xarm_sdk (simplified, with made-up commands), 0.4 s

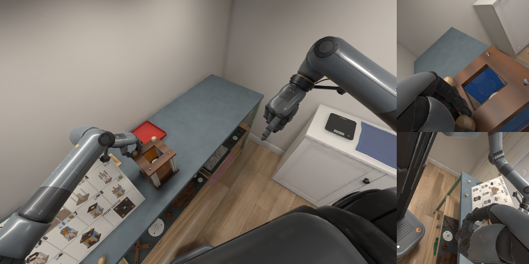R 367 -392 407, -2 -3 -100, -17 98 -3, 0, tips 35 77 94, 30 110 121, 6 40 65, -13 37 60. L 592 103 197, 1 1 -100, -43 90 0, 16, tips 17 -30 123, 25 -62 125, 6 -63 124, -14 -43 56. Base. Camera 121 -26 799, 61 -23 -76, -35 -94 0
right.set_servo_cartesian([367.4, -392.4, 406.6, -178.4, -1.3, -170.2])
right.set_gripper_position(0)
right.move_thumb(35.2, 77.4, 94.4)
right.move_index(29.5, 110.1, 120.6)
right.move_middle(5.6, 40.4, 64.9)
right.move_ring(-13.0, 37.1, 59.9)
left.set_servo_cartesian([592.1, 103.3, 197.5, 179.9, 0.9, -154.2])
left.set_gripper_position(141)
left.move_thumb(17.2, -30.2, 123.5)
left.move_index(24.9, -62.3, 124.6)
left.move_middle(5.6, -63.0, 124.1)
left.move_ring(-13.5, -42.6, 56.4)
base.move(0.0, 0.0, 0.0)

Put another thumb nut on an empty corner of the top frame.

right.set_servo_cartesian([368.3, -393.1, 405.8, -178.5, -1.3, -170.2])
right.move_thumb(35.2, 77.3, 94.4)
right.move_index(29.4, 110.1, 120.6)
right.move_middle(5.6, 40.4, 64.8)
right.move_ring(-12.7, 37.1, 59.8)
left.set_servo_cartesian([591.7, 102.6, 196.3, 180.4, 0.4, -182.1])
left.set_gripper_position(9)
left.move_thumb(19.3, -48.7, 117.6)
left.move_index(23.9, -52.6, 121.6)
left.move_middle(5.6, -54.8, 120.9)
left.move_ring(-13.4, -42.6, 56.4)
base.move(-0.1, 0.0, 0.0)
